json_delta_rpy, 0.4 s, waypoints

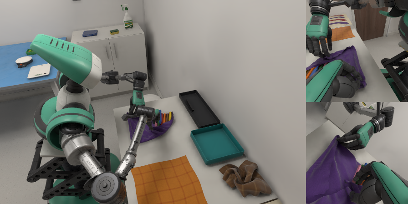R 460 -113 61, 16 0 -99, 21 98 3, 26, tips 15 26 124, 21 67 125, 4 67 126, -13 68 122, -27 70 109. L 367 44 41, -47 0 -88, -8 100 5, 0, tips 15 -51 120, 23 -59 126, 4 -51 123, -12 -51 121, -28 -52 109. Base. Camera 333 -831 802, 15 77 -63, 97 -24 -5

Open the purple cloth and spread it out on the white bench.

{"right": {"position": {"x": -0.4, "y": 18.3, "z": -22.2}, "rotation": {"roll": -0.8, "pitch": -6.0, "yaw": 4.6}, "grip": 0.28, "thumb": {"thumb_x": 0.1, "thumb_y": -0.4, "thumb_z": 0.1}, "index": {"index_x": 0.0, "index_y": -0.1, "index_z": 0.0}, "middle": {"middle_x": 0.0, "middle_y": -0.1, "middle_z": 0.0}, "ring": {"ring_x": 0.0, "ring_y": -0.1, "ring_z": 0.0}, "little": {"little_x": 0.0, "little_y": -0.2, "little_z": 0.0}}, "left": {"thumb": {"thumb_x": 2.8, "thumb_y": -14.6, "thumb_z": -7.7}, "index": {"index_x": -2.8, "index_y": 16.5, "index_z": -6.6}, "middle": {"middle_x": 0.5, "middle_y": 1.6, "middle_z": -1.0}, "ring": {"ring_x": 0.0, "ring_y": 0.1, "ring_z": 0.0}, "little": {"little_x": 0.1, "little_y": 0.0, "little_z": 0.0}}, "base": {"forward": 0.2, "left": 0.0, "turn_left": 0.0}}
